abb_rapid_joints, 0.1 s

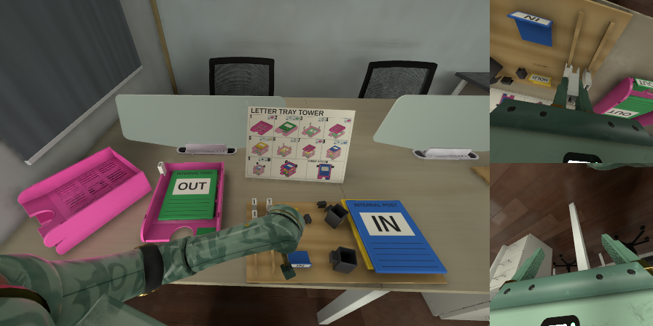R joints -45 -3 19 123 39 -59 -8, 169 -327 725, 41 0 -91, -2 100 -1, 110. L joints 30 9 -56 106 52 -133 124, 415 48 850, 37 11 -92, -34 94 -2, 15. Torso joints 363. Base. Head 20 44. Camera 134 28 1404, 68 25 -69, 34 -94 0
T_ROB_R: MoveAbsJ [-45.1,-2.8,19.0,122.5,39.1,-58.9,-8.2], vmax, fine, tool0;
T_ROB_R: g_MoveTo 110.0;
T_ROB_L: MoveAbsJ [29.9,9.1,-56.2,106.1,52.1,-132.7,124.2], vmax, fine, tool0;
T_ROB_L: g_MoveTo 14.7;
Set_torso [363.0];
Set_base [0.0,0.0,0.0];
Set_head [20.0,44.0];

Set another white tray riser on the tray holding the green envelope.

T_ROB_R: MoveAbsJ [-45.1,-2.8,19.0,122.5,39.0,-58.8,-8.2], vmax, fine, tool0;
T_ROB_L: MoveAbsJ [27.4,14.1,-46.3,112.0,62.8,-136.6,121.7], vmax, fine, tool0;
T_ROB_L: g_MoveTo 0.0;
Set_base [0.1,0.0,0.0];
Set_head [19.9,44.1];
